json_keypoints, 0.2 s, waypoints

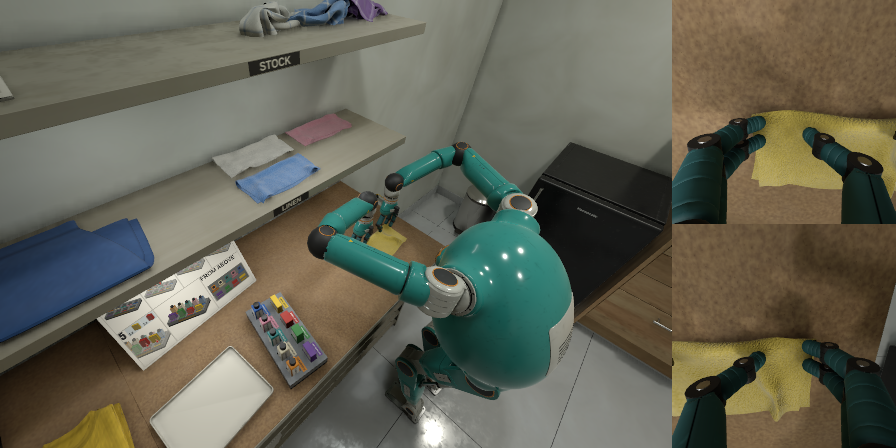R 477 -84 31, 0 0 -100, 7 -100 0, 40, tips 0 -29 146, 12 28 147, -12 28 147. L 466 81 33, 0 1 -100, 7 -100 -1, 40, tips 0 29 146, 12 -28 147, -12 -28 147. Base. Camera -34 740 949, 50 -51 -70, -68 -73 5
{"right": {"points": [477.2, -83.8, 151.2, 475.1, -54.3, 31.1, 479.1, -113.9, 31.3], "thumb": [0.0, -28.9, 145.8], "index": [11.5, 27.7, 147.1], "middle": [-11.5, 28.0, 147.0]}, "left": {"points": [466.5, 80.2, 152.7, 468.2, 51.4, 32.4, 464.3, 111.4, 33.0], "thumb": [0.0, 29.4, 146.0], "index": [11.5, -27.9, 147.0], "middle": [-11.5, -27.9, 147.0]}, "base": [0.0, 0.0, 0.000]}

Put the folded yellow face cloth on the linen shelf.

{"right": {"points": [477.3, -83.8, 145.9, 475.1, -54.2, 25.8, 479.0, -114.0, 25.9], "thumb": [0.0, -28.7, 145.8], "index": [11.5, 27.6, 147.0], "middle": [-11.5, 27.6, 146.9]}, "left": {"points": [466.5, 80.2, 147.4, 468.2, 51.3, 27.1, 464.2, 111.5, 27.7], "thumb": [0.0, 29.5, 146.0], "index": [11.5, -28.1, 146.9], "middle": [-11.5, -28.0, 147.0]}, "base": [-0.2, -0.1, 0.000]}
